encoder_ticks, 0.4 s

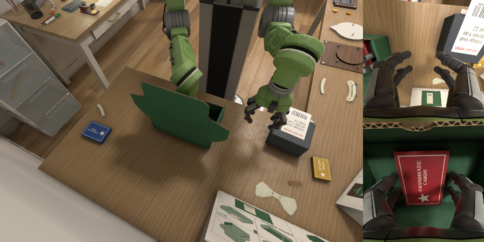R joints -29 8 24 70 134 128 75, 475 18 818, 0 -1 -100, 4 100 -1, 103, tips 19 -60 147, 18 59 147, -18 62 146, -18 -60 146. L joints 11 -24 65 75 114 155 12, 436 266 923, 0 0 -100, 1 100 0, 50, tips 18 33 147, 18 -33 147, -18 -33 147, -18 32 146. Torso joints 745. Base. Camera 830 180 1463, -46 -25 -85, -39 92 -6
1721,2141,2316,2849,3572,3506,2902,103,19,-60,147,18,59,147,-18,62,146,-18,-60,146,2172,1773,2792,2897,3342,3814,2189,50,18,33,147,18,-33,147,-18,-33,147,-18,32,146,745,0,0,2048

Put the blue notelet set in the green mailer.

1721,2122,2380,2861,3505,3606,2835,104,19,-60,146,18,60,147,-18,60,147,-18,-60,146,2172,1772,2792,2898,3342,3814,2189,50,18,32,147,18,-33,146,-18,-33,147,-18,32,147,745,0,0,2048
